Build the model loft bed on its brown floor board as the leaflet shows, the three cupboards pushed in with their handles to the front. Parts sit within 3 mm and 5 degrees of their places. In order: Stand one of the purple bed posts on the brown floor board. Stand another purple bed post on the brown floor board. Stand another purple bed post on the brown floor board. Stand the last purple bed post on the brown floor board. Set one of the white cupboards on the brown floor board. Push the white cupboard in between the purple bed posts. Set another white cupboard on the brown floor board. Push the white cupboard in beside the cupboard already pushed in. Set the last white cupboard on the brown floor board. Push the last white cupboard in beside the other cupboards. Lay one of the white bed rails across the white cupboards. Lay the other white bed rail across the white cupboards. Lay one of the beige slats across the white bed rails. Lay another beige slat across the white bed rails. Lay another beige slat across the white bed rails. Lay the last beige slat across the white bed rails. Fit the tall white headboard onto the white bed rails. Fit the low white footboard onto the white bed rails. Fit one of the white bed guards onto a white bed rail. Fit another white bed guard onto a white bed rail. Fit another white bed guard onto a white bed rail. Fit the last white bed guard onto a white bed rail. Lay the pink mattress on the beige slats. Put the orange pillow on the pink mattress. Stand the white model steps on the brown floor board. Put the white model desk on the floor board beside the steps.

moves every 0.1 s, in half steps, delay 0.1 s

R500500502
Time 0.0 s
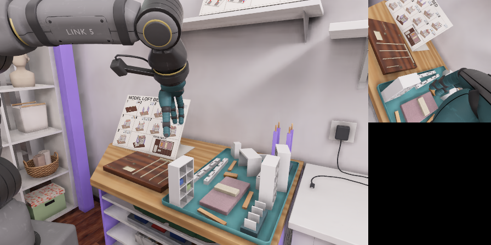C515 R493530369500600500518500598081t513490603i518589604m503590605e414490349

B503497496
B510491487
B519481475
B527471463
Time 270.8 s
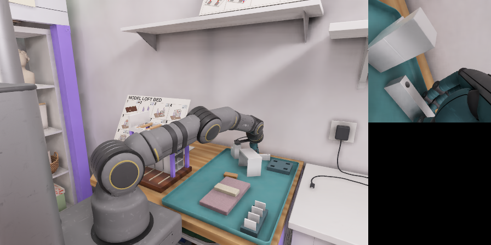C515 R582601491527596502521492597010t512526604i521547606m505549605e513541409

R500492500
R500488498
R500482498
R500474498
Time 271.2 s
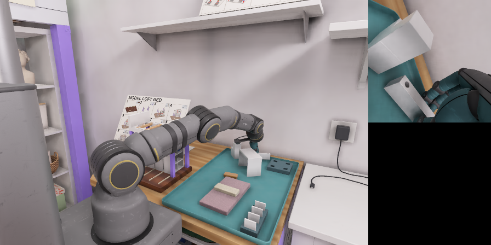C515 R582600491527596502521492597010t512526604i521547606m505549605e513540409

R500472500
R500478500
hold
hold
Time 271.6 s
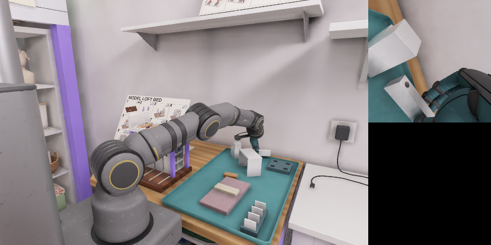C515 R582596491527596502521492597010t512526604i521547606m505549605e513538409

hold
R487478494500496500500
R472454488500490500500
R452424479500484500500
R439408473500482500500
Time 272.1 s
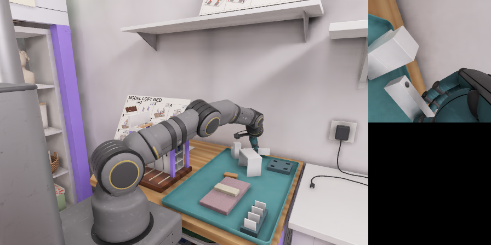C515 R579591490527596503518492598010t512526604i521547606m505549605e512530405

R431398473500480500500
R428394471498478500500
R428392469498478502500
R428392469498478502500
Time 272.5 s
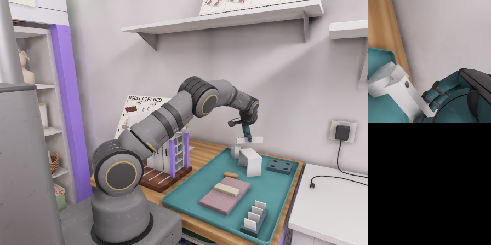C515 R568574485527596506506492600010t512526604i521547606m505549605e507514396

R428392469500478502500
R428392471500478502500
R426394469498476502500
R422398468498474502500e458456456
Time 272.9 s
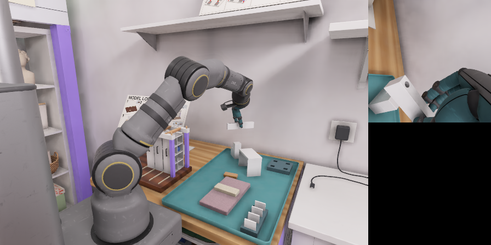C515 R556556480526596509493492599010t512526604i521547606m505549605e499503388

R415406465498470502500
R409416462498468502500
R400436457498462502500
R392458457498458502500
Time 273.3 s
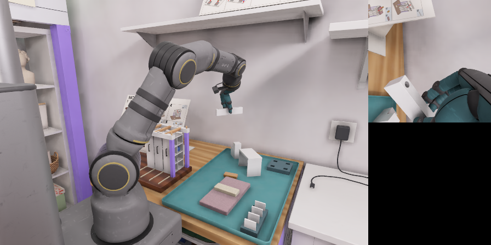C515 R541541474524596513477493597010t512526604i521547606m505549605e490496380

R387478453500454502500
R385490454498454502500
R385496452498454502500
R385502454498452502500
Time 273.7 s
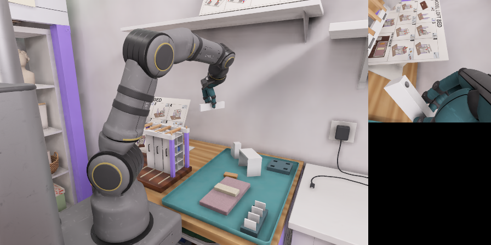C515 R524537467520596518455493589010t512526604i521547606m505549605e480491376

R387510453498452502500
R392520457498454502500
R409540462498458502500
R428556471500466502500
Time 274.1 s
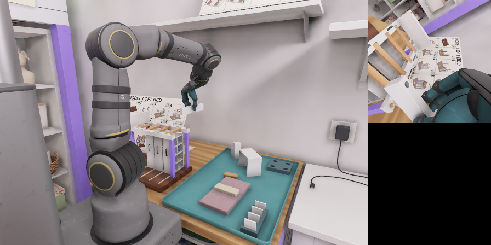C515 R503539459514597521431494572010t512526604i521547606m505549605e456489381

R454564481500476502500
R476558490
R491538495
hold
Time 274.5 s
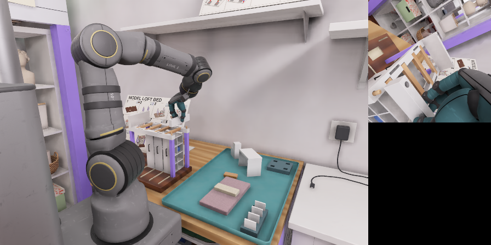C515 R495548456511597523422494563010t512526604i521547606m505549605e454489381

hold
hold
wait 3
R504500501
hold
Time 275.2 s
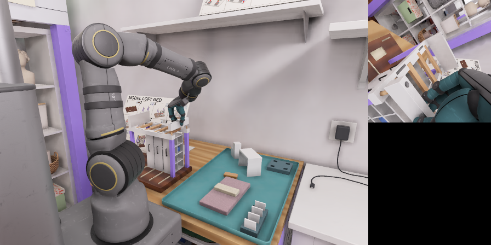C515 R494551455510597523422493562010t512526604i521547606m505549605e454489381

hold
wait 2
R502502500
R500506500
R500508500
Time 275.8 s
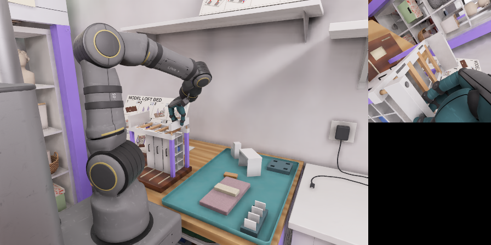C515 R495551455510597523422493562010t512526604i521547606m505549605e455489381

R500508502
R502506502
R502506500
R502508500
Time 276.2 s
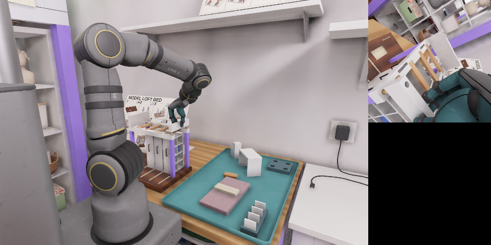C515 R495552456510597523422493562010t512526604i521547606m505549605e456489381

R502510500
hold
hold
hold
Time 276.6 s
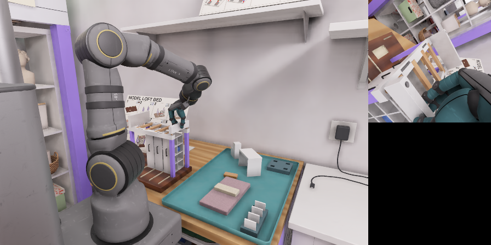C515 R495554456510597523422493562010t512526604i521547606m505549605e456489380

hold
R502506500
R502512500t501504499
Rt500501500i500499500m500499500
Rt500499500i500501500m500501500
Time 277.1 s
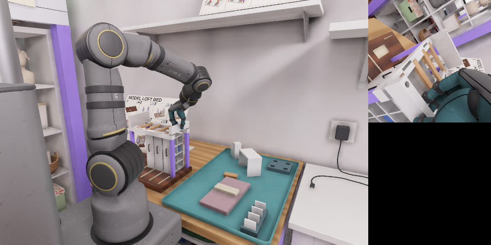C515 R495555456510597523422493562010t513526604i521547606m505549605e457489380

Rt500499500i500501500m500502500
Rt500498500i500502500m500503500
Rt500497500i500503500m500503500
Rt500495500i500507500m500506500
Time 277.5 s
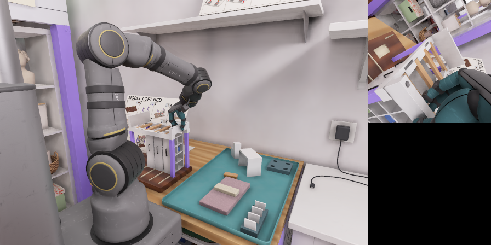C515 R495555455510597523422493562015t512523605i521550606m505552605e457489380

Rt500497500i499508500
Rt500499500
hold
hold
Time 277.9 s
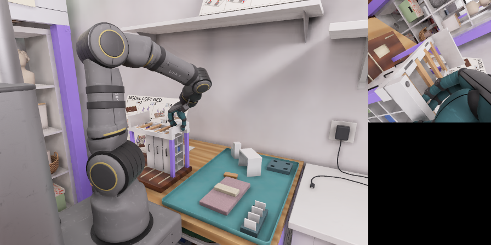C515 R495555455510597523422493562024t512521605i520558606m505557605e457489380

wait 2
R504478497500504500500t501502500i500498500e477502510
R507460495498508500500t501505499i500496499m500499500e467504511
R517456483496518503500t500503500m500498500e464506514
R530468473493528507500t500502500m500499500e471506511
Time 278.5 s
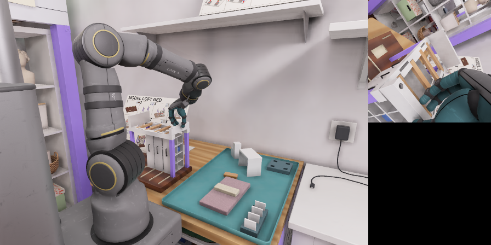C515 R496550454511597522425494566019t513524604i520554605m505556605e453489382

R542484461491538509500t500502500i500499500
R548494456490542512500t500500499i500501500
R551498453490544512500t500503499i500499500m500498499
R553500453490544512500t500501500m500498500
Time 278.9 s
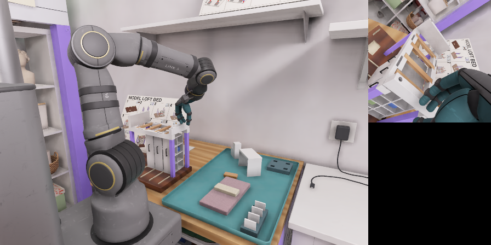C515 R502548448510598515440494580017t513525604i520554605m505556605e450490383

R553500451490544512500t500501500i500499500m500499500
R553500451492542513500t500501500e501502508
R553500451492542513500t500502500m500499500
R553500451494544513500
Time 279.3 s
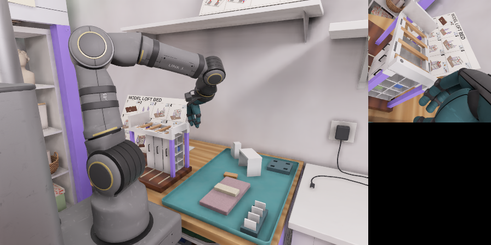C515 R512549439504600508466494594014t513527604i520553605m505554605e450490384

R553500451494544513500i500499500
R553500451494544515500t500498500i500500501
R554504449494542515500
R558510446496542515500
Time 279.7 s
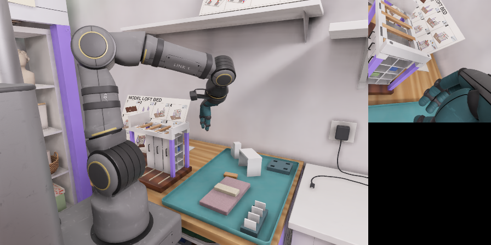C515 R520549430497600504491496600014t513527604i520553606m505553605e453490384

R563524441498544514500t500499501
R567538436498544514500i500500499
R572554432500542514500
R574566429500540514500
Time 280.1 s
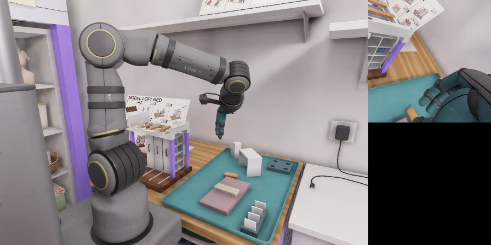C515 R531554419489599505517497598015t513525605i520553605m505553605e460489379

R573576427502538512500
R573582427502538512500
R571586428502536510500e581514426
R572586430502534510500e583524424
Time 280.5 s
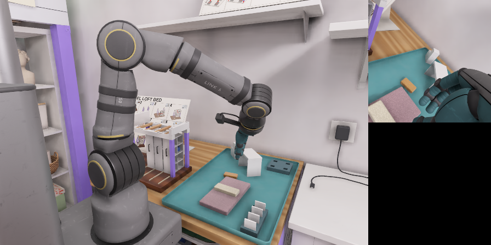C515 R542566409483598509536498593015t513526605i520553605m505553605e470489372

R566586435502532510500e577532427
R559586442502528510500
R544582458501522506500
R526572475
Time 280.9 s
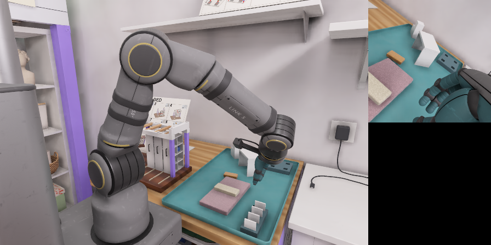C515 R553583397479597514554500584015t513526605i520553605m505553605e487496357

R511546490
hold
hold
R500500502
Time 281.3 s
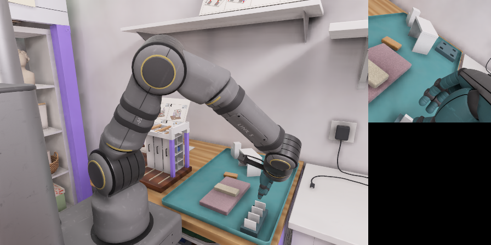C515 R555589395479597515556500583015t513526605i520553605m505553605e490498354

hold
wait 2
R500516502
R500534502498500500500
R500546502
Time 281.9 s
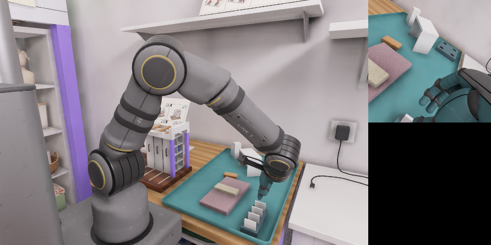C515 R555591396479597514556500583015t513526605i520553605m505553605e491499354

R500544502
R500530500
hold
hold
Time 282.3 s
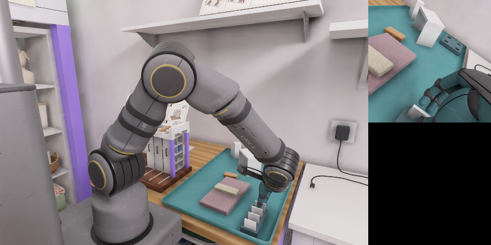C515 R555597396479597514556500583015t513526605i520553605m505553605e495501352

Rt500504499i500499500m500498500
R500500502t500506499i500496500m500496500
Rt500506500
Ri500496500m500496500
Rt500503500i500496500m500496500
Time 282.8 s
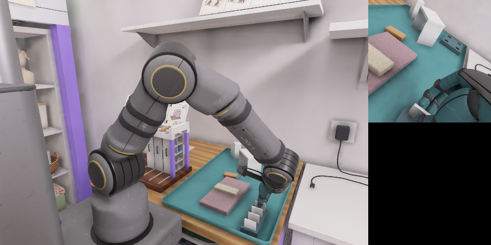C515 R555597396479597514556500583006t513531604i520550605m505550605e495501352

Rt500505500i500496500m500496500
Rt500505500i500496500m500496500
Rt500501500i500498500m501500500
Rt500504498m500499499
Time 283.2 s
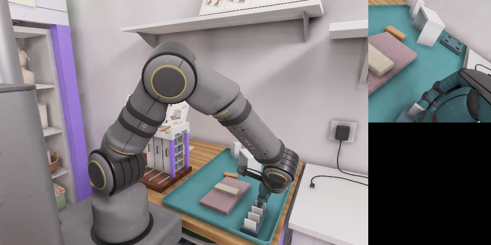C515 R555597396479597514556500583001t513533605i520547606m505546606e495501352

Ri499499499
Rt500507498i499497499m500496499
hold
hold
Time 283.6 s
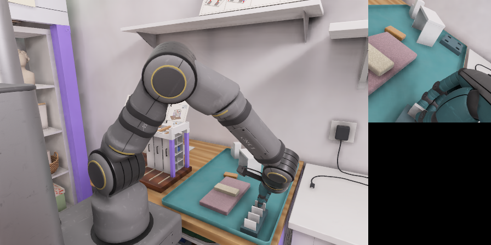C515 R555597396479597514556500583001t513533605i520547605m505547605e495501352

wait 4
R498502502
hold
hold
hold
R500500502
R500498502
R500496500
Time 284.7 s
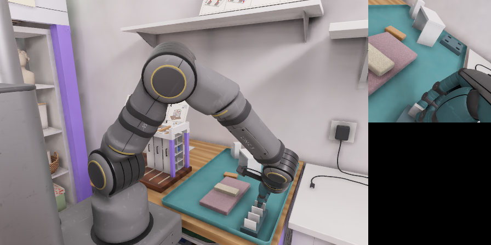C515 R555597396479597514556500583000t513533605i520546606m506546606e495501352

R500494500
R500488500t502506498
R500482502
R500474502
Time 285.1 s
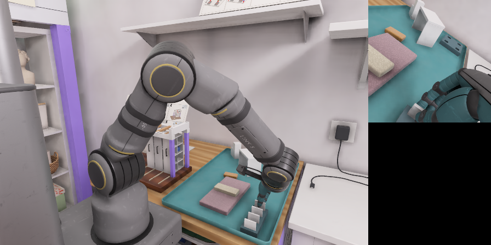C515 R554596396479597514556500583000t513533605i520546606m506546606e494501352

R500470502
R500476500
hold
hold
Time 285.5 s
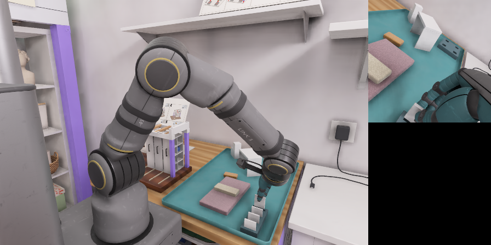C515 R554591396479597514556500583000t514533605i520546606m506546606e491498354

hold
R488480516496500503500
R473458535494498503500
R454432554491496506500
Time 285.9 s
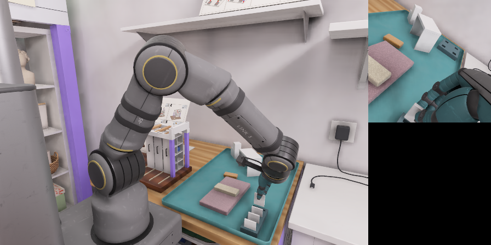C515 R553588398478597512556502583000t514533605i520546606m506546606e489497357

R444416566489494506500
R437406573487494506500
R436404577485494507500
R434404578485494507500
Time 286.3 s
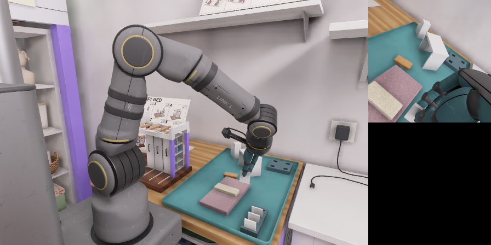C515 R544575407476597506553508584000t514533605i520546606m506546606e479491366

R436404577485494508500
R435402575485494508500
R435402575485494508500
R434404578487494506500e443504538
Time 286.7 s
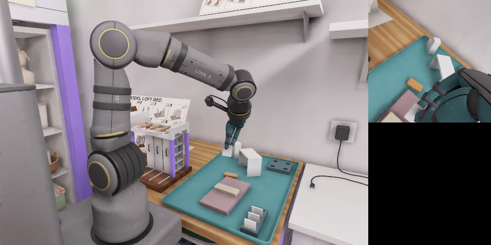C515 R531556422472596495549519585000t514533605i520546606m506546606e461489378

R432408578487494506500e453504532
R430414582487494504500e458506527
R425424587486496502500
R418440594487498496500
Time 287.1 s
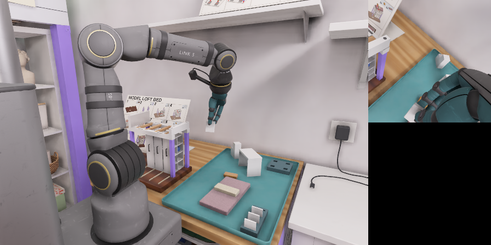C515 R519541435470594486546527584000t514533605i520546606m506546606e454490383

R412456597489498492500
R409472600492500487500e454514526
R407486602495500485500e448518529
R407496604501502484500t500506498e442524530
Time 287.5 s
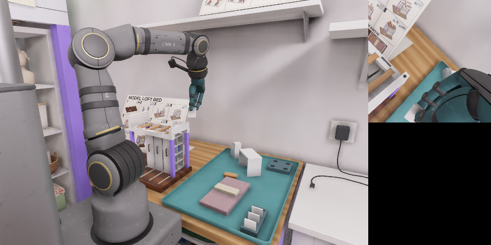C515 R504535452477595480548529583000t514533605i520546606m506546606e446492387

R407500602507502483500
R407500600515504481500
R405502601521504480500
R407508598525504482500
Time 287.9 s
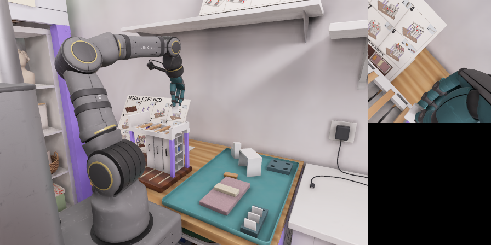C515 R488535470487598486552518583000t513533605i520546606m506546606e436496391

R408518596530502485500e437536510
R420538584531502489500
R436556567529500493500
R460566543522500496500
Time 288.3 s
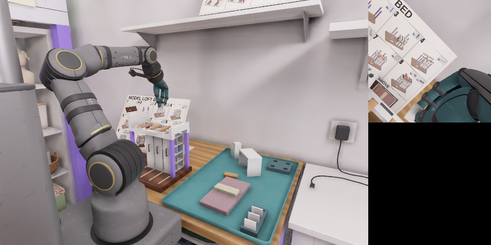C515 R473541485495600503554501584000t513533605i520546606m506546606e426502392

R481560523
R495540509506500501500
hold
hold
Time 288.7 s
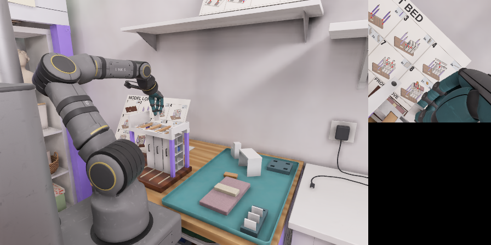C515 R470549488495600508554496584000t513533605i520546606m506546606e424504392

hold
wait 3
R506498499
hold
hold
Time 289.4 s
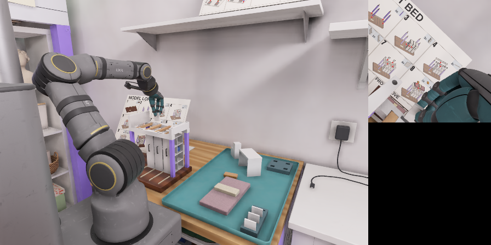C515 R471549488495600508554496584000t513533605i520546606m506546606e424503392

hold
R502500500
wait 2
R502506498502500498500
R502510498504502497500
R502514498
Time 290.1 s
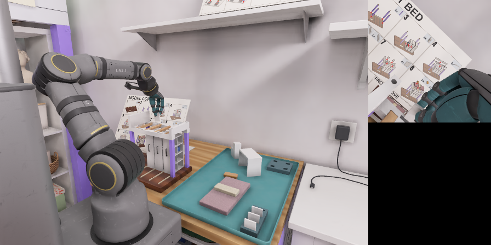C515 R471550488496599509554494584000t513533605i520546606m506546606e424504391

R502514500
R500510502502500502500
R498506502505500505500
R502504500510500513500
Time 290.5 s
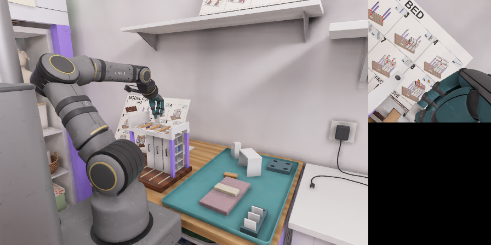C515 R470552488495599511555493584000t513533605i520546606m506546606e423504391

R508504497513500520500
R511504494516500524500
R511504494514500522500
R509502494
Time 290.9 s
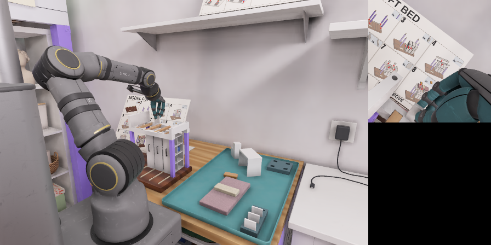C515 R471552488484597519555493583000t513533605i520546606m506546606e429499388

R506502497503500504500
hold
R502500500
hold
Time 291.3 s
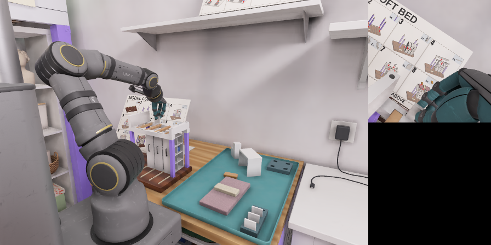C515 R471553488482596520555493583000t513533605i520546606m506546606e430498387

hold
R502504500
R502510500500502498500t500504499i500498499
Rt500501500i500499500m500499500
Rt500499500i500501500m500501500
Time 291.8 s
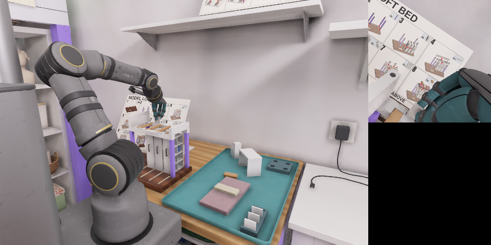C515 R471554488483596520556492582001t513532605i520546606m506546606e430498387

Rt500499500i500502500m500502500
Rt500498500i500502500m500502500
Rt500498500i500503500m500503500
Rt500494500i500505500m500506500
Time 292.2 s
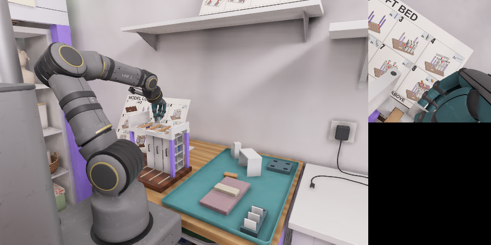C515 R471554488483596520556492582005t513531605i520549606m506548606e430498387

hold
hold
Rm499501500
hold
hold
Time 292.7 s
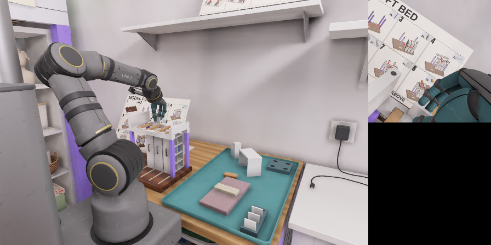C515 R471554488483596520556492582015t513526605i520553606m505553606e430498387

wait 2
R507476495
R514454488498500498500
R531436465e495498481
R549436441495500497500e495496470
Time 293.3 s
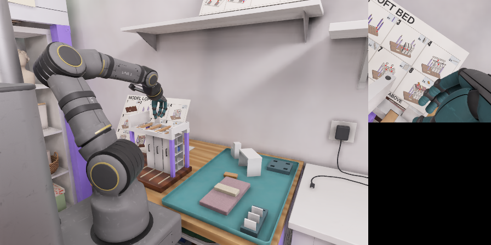C515 R473548486484597520556493582015t513525605i520553606m505553606e429498386

R568448418495500497500e500492462
R578466404493500495500e502492461
R585484397491500495500e502492465
R586494395491500493500e503494471
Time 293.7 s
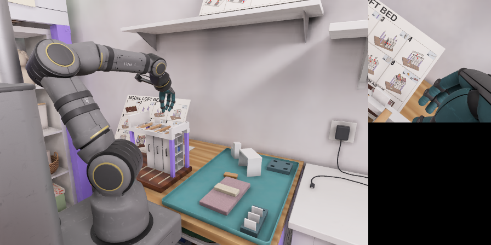C515 R485541471487598517556493583015t513525605i520553606m505553606e429497379

R588498393491500493500e504496477
R586500393491500493500e505496483
R586502393491500493500e508494489
R586504395491500493500e513492494
